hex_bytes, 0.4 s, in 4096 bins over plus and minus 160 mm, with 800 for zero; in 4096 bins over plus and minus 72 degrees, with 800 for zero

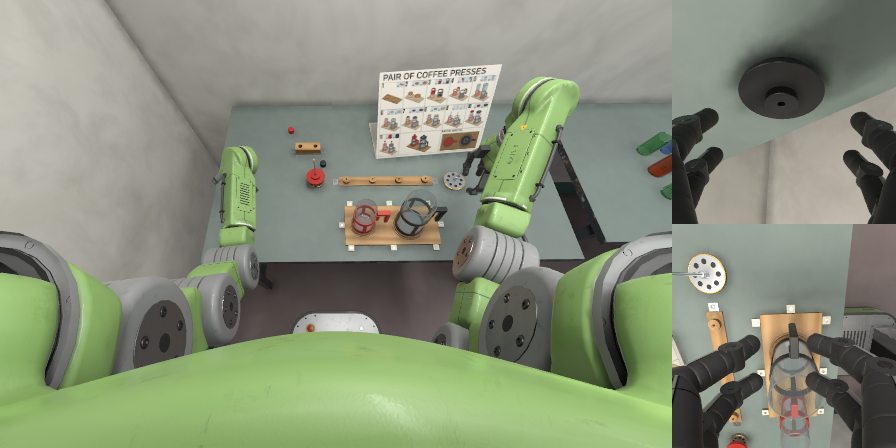R 373 595 390, -1 100 0, 0 0 -100, 37, tips 18 -26 146, 18 27 146, -18 27 146, -18 -27 146. L -362 782 537, -41 82 40, -70 -1 -71, 108, tips 18 62 147, 18 -62 147, -18 -62 147, -18 62 147. Base. Head 0 66. Camera 856, 0 91 40, 100 0 0

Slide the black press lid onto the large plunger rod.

800800800800800800B4E8008008008008008008008008008008008008147DE90980F8017F524D800800800800800800800800800800800800800800800800800
